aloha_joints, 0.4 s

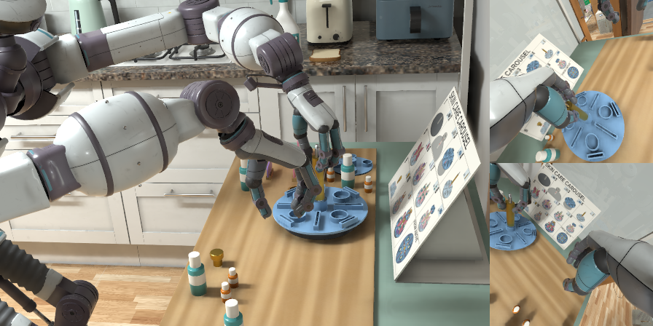R joints 134 61 -91 102 -99 64 -153, 802 -293 213, -1 0 -100, 95 30 -1, 38, tips 21 29 153, 34 87 155, 9 87 155. L joints 132 34 -95 93 80 -56 27, 844 6 163, 0 2 -100, -80 59 1, 16, tips 23 -40 153, 33 -75 153, 8 -76 154. Torso joints 329. Base. Camera 963 -1377 821, -18 89 -42, 98 16 -8
[2.299, 0.588, -1.656, 1.618, 1.403, -0.984, 0.471, 0.13, 0.023, -0.040, 0.153, 0.033, -0.075, 0.153, 0.008, -0.076, 0.154, 2.338, 1.064, -1.585, 1.785, -1.729, 1.111, -2.674, 0.32, 0.021, 0.029, 0.153, 0.034, 0.087, 0.155, 0.009, 0.087, 0.155, 0.329, 0.000, 0.000, 0.000]

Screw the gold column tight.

[2.145, 0.552, -1.426, 1.420, 1.771, -1.107, -0.407, 0.00, 0.022, -0.068, 0.142, 0.031, -0.063, 0.149, 0.008, -0.064, 0.148, 2.338, 1.064, -1.585, 1.785, -1.729, 1.111, -2.674, 0.32, 0.022, 0.029, 0.153, 0.034, 0.086, 0.155, 0.009, 0.087, 0.155, 0.330, 0.000, 0.000, 0.000]
